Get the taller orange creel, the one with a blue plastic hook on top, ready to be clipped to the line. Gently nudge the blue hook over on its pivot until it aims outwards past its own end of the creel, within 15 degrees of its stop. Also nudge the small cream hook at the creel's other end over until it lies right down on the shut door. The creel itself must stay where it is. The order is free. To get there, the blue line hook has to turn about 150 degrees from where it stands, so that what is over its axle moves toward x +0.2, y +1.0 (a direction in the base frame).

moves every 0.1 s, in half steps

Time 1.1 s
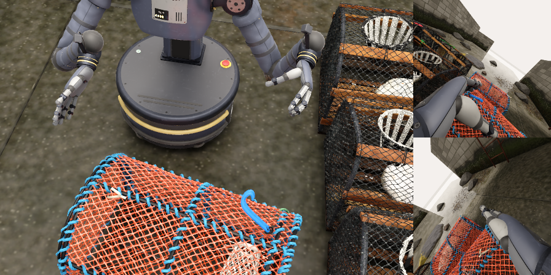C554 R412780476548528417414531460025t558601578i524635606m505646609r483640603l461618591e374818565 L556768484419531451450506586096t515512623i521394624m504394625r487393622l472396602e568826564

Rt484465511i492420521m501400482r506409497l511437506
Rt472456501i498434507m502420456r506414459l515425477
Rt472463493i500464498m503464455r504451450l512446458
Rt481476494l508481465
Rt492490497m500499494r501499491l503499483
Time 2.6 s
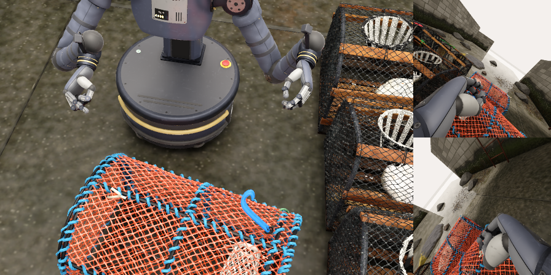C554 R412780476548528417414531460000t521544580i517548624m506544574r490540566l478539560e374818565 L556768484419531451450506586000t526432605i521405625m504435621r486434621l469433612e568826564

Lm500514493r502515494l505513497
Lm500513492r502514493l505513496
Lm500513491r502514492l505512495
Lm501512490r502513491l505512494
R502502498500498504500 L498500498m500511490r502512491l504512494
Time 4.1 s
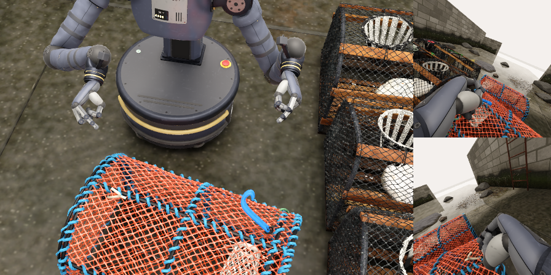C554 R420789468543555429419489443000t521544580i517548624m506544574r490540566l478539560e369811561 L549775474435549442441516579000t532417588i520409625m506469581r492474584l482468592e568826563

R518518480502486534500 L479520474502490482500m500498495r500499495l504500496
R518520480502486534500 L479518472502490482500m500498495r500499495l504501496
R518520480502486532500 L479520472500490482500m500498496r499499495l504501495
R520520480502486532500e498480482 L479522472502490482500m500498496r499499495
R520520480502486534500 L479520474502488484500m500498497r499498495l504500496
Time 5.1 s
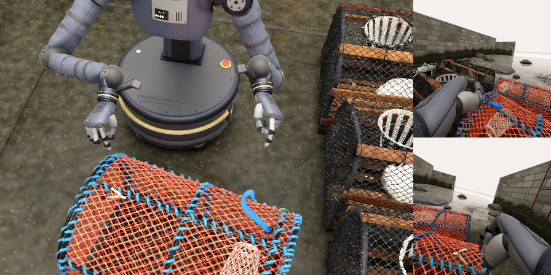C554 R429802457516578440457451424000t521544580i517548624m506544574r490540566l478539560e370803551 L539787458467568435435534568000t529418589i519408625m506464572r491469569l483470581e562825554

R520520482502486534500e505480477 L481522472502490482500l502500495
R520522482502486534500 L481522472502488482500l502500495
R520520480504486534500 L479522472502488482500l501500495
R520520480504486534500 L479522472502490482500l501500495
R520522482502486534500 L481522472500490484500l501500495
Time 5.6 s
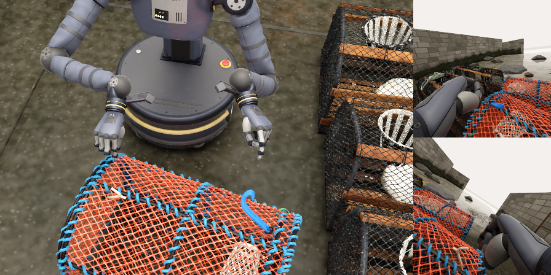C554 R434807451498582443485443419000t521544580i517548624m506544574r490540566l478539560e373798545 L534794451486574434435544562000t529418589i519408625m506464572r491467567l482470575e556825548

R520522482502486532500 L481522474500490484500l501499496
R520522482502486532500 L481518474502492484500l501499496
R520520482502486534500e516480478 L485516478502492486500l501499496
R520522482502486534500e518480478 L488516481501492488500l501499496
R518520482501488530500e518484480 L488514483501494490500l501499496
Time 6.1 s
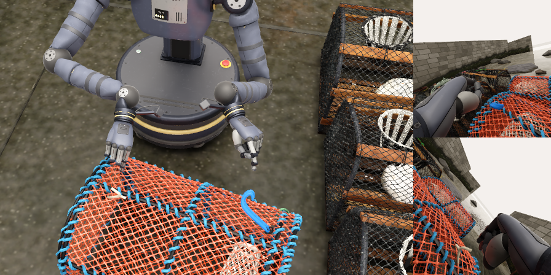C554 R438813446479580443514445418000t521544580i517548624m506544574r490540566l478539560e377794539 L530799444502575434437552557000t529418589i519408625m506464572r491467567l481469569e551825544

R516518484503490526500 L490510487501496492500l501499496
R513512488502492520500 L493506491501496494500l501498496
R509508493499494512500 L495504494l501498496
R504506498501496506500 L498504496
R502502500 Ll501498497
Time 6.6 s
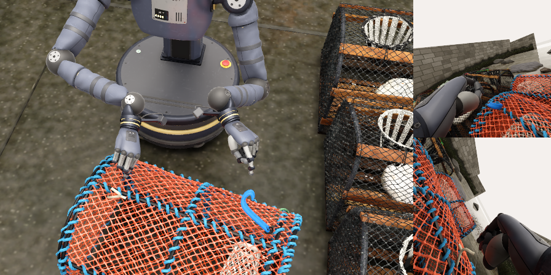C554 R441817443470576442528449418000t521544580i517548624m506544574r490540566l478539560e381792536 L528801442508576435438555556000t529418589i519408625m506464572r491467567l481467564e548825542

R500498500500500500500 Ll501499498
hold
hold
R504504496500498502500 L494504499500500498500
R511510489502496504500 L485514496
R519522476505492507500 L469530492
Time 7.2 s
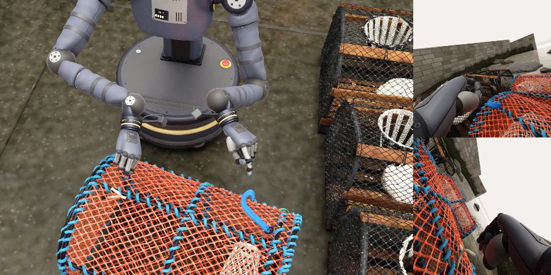C554 R442818442470576443530450419000t521544580i517548624m506544574r490540566l478539560e382792535 L527802441508575435439555556000t529418589i519408625m506464572r491467567l481467563e547825542

R528534465505490511500 L454546489
R528544461508488513500 L448560486e470510503
R522552461508486513500 L452568481500498498500e472508503
R510552469506486513500 L463570476
R500550482505488509500 L477570474
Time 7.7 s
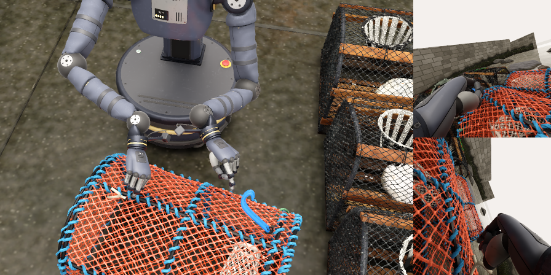C554 R448830432467576444545460420000t521544580i517548624m506544574r490540566l478539560e391792531 L515819436510575435438556555000t529418589i519408625m506464572r491467567l481467563e539828543

R489540493503492506500 L495564476
R478530503 L512554481
R475518509 L524540483500500498500
R475508511e475498509 L531524486
R475500509 L531508488
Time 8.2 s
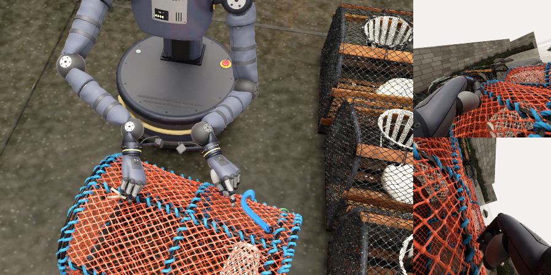C554 R443837433467576444548462421000t521544580i517548624m506544574r490540566l478539560e388794533 L518832431511575435439557556000t529418589i519408625m506464572r491467567l481467563e540828544

R475492509 L531496488
R479488508i500501500 L529486489
R479482508 L525476491e521490490
R477476507i500502501 L523466491
R479472506i499503501 L523462491
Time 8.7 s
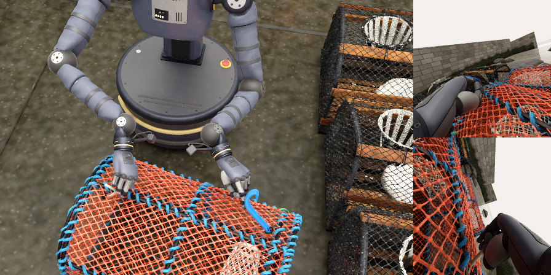C554 R436833435467576444548462421000t521544580i517549625m506544574r490540566l478539560e381792535 L526827428511575435439557555000t529418589i519408625m506464572r491467567l481467563e545826542

R477470509i500501501 L527460491
R473470511i500497499 L535460488
R467470512 L543462485
R463474514 L548466482
R457478515e460478517 L554472480
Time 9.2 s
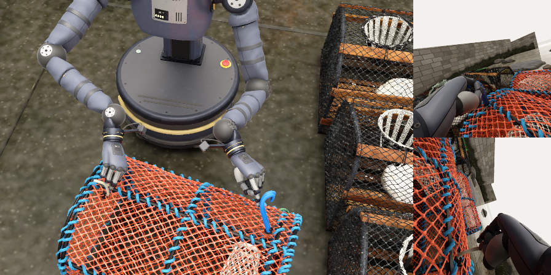C554 R428825438467576444548462421000t521544580i517548625m506544574r490540566l478539560e373788538 L536817425510575435439556556000t529418589i519408625m506464572r491467567l481467563e550822539

R454484517 L556480479
R450492518 L560490479e534480494
R450500520 L560498477e532480494
R450508520 L560506477e528484497
R452516518 L558512479
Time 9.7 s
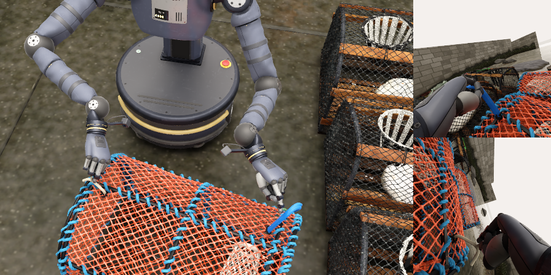C554 R415824443467576444548462421000t521544580i517548625m506544574r490540566l478539560e362784546 L552815418510575435439556556000t529418589i519408625m506464572r491467567l481467563e558817537

R459520515 L554514484
R469520512 L547514489
R479518508 L538510494
R485514506 L524508497
L514504498
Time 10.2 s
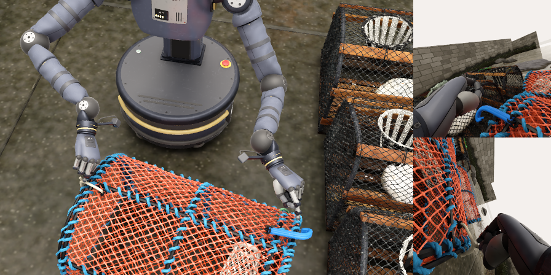C554 R407829446467576444548462421000t521544580i517548625m506544574r490540566l478539560e358786551 L563818415510575435439556556000t529418589i519408625m506464572r491467567l481467563e562815537

R498502500
hold
R500500500
Lt498502502i501506501m500500504r500500503l501500502
R498492504500502500500 L502494502t492539530i501511500m499479542r498481542l498490532
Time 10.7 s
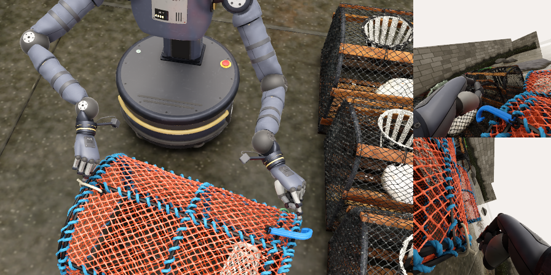C554 R407829446467576444548462421000t521544580i517548625m506544574r490540566l478539560e357786551 L564818415510575435439556556000t529419591i519410625m506465575r491467570l480467564e562815537

R497482512500504496500 L506484503t487575535i502502500m498452551r496444554l493465547
R495464529497508492500 L515468506500500502500t487580528i501489500m499444542r497433544l492435536
R491448543495512489500 L523452511t492559509i501479499m499446516r499442515l495437509
R488438556492514485500e468486536 L533442520t497533498m500472503r500475501l497467495e539478510
R487438564492516485500e466486540 L538442532t499515497m500484499r500490499l500488495
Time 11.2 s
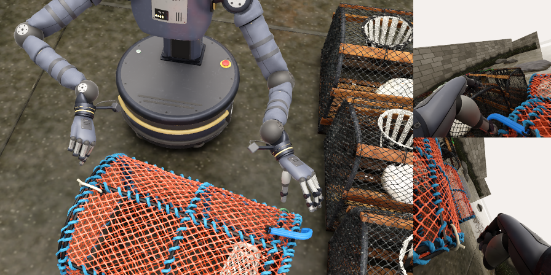C554 R405817457469576443536454419000t521544580i517548625m506544574r490540566l478539560e352784557 L570807419510575435439556556096t516508624i521395624m504398626r488397622l473401605e568812538

R484440570492516485500e467486544 L539446544500500502500m500494499r500496499l500495497
R480442575492518483500e465486548 L540452552l499494497
R480446573492518483500 L536460552r500498500
R483454566492514485500 L532470547498502502500
R486466552495510491500 L522478536
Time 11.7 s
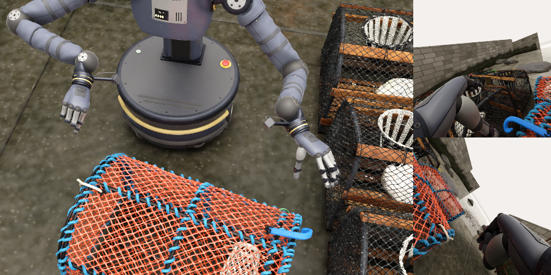C554 R400802476472576442517444419000t521544580i517548625m506544574r490540566l478539560e343781570 L580796432508575434438555556096t515512623i521394624m504394625r487393622l472396602e580808548

R492478535497508494500 L513484525
R496490519500506496500 L507492511
L504498504
hold
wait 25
Rt500500501i500502500
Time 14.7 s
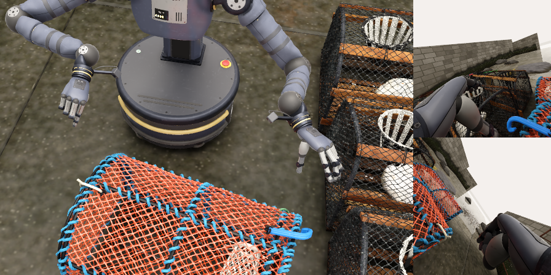C554 R399800479472577442513443419000t521544580i517548625m506544574r490540566l478539560e342780573 L581795434508575434438555556096t515512623i521394624m504394625r487393622l472396602e583807550

Rt500499513i499513503m500500508r500499503
Rt498485536i500530505m499508528r500497518l501497510
Rt495458542i502548501m498535546r498519546l499506534
Rt495447529i503544497m498557541r497552552l496536547
Rt497460510m499555522r498567535l492563532
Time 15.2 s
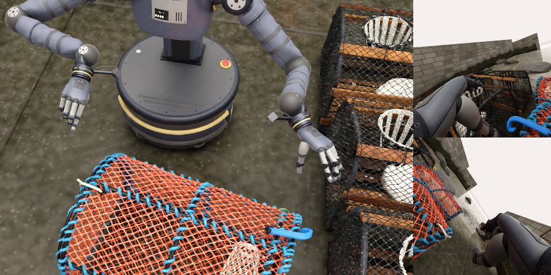C554 R399800479472577442513443419058t516510624i518593627m504573621r488555612l477544595e342780573 L581795434508575434438555556096t515512623i521394624m504394625r487393622l472396602e583807550

Rt499479499i503513497m500528505r499550510l496557510
Rt500491499m500512500r500522499
Rr500507498l501510496
Rr500503499l500505497
hold
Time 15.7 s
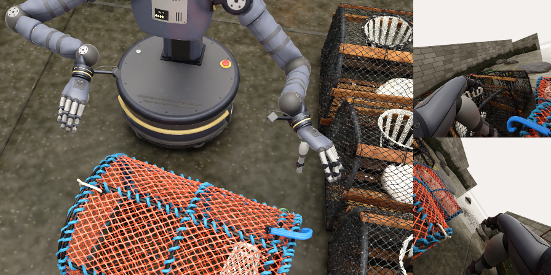C554 R399800479472577442513443419096t516488623i521604625m504606626r487606622l473602604e342780573 L581795434508575434438555556096t515512623i521394624m504394625r487393622l472396602e583807550

hold
Rl500500501
hold
Rl500500501
Rl500501499
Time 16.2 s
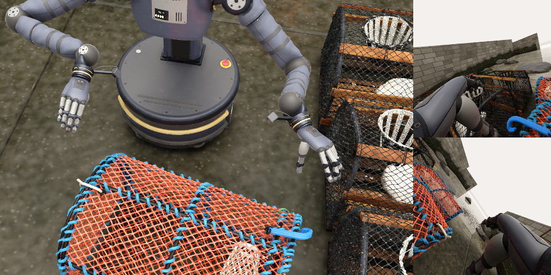C554 R399800479472577442513443419096t516488623i521604625m504606626r487607621l472602603e342780573 L581795434508575434438555556096t515512623i521394624m504394625r487393622l472396602e583807550

hold
hold
Rl500499501
hold
Rl500499501
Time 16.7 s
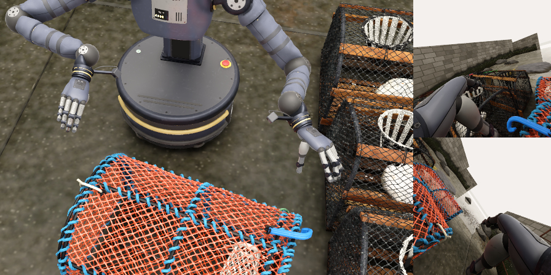C554 R399800479472577442513443419096t516488623i521604625m504606626r487607621l472604603e342780573 L581795434508575434438555556096t515512623i521394624m504394625r487393622l472396602e583807550

Rl500501500
hold
hold
hold
hold
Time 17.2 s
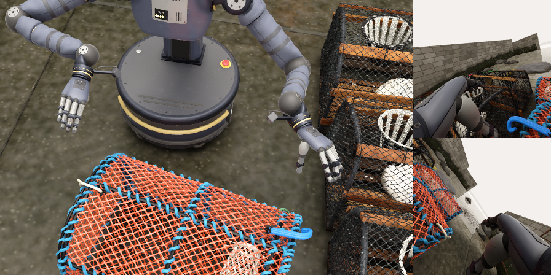C554 R399800479472577442513443419096t516488623i521604625m504606626r487607621l472603603e342780573 L581795434508575434438555556096t515512623i521394624m504394625r487393622l472396602e583807550

done
